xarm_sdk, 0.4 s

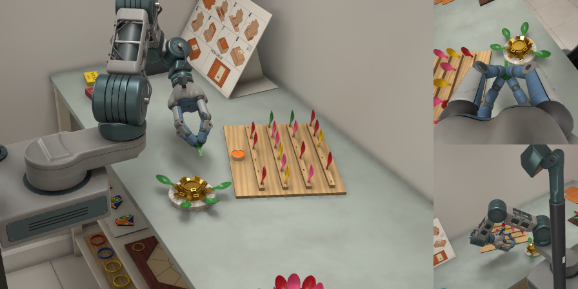R 457 57 101, -14 -79 -60, -41 60 -69, 9, tips 0 -13 156, 12 0 156, 0 14 156, -14 0 156. Base. Camera -285 -1374 1085, 42 74 -53, 88 -48 1
arm.set_servo_cartesian([456.9, 56.5, 100.8, -131.2, -23.9, -170.8])
arm.set_gripper_position(46)
arm.move_thumb(0.0, -13.3, 156.3)
arm.move_index(12.4, 0.0, 155.8)
arm.move_middle(0.0, 14.4, 156.0)
arm.move_ring(-13.6, 0.0, 155.8)
base.move(0.0, 0.0, 0.0)

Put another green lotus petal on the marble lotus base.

arm.set_servo_cartesian([408.3, 56.8, 50.3, -129.4, -37.7, -165.6])
arm.set_gripper_position(0)
arm.move_thumb(0.0, -11.2, 155.1)
arm.move_index(9.5, 0.0, 154.5)
arm.move_middle(-1.0, 7.4, 153.0)
arm.move_ring(-7.9, 0.0, 153.0)
base.move(-0.1, 0.0, 0.0)
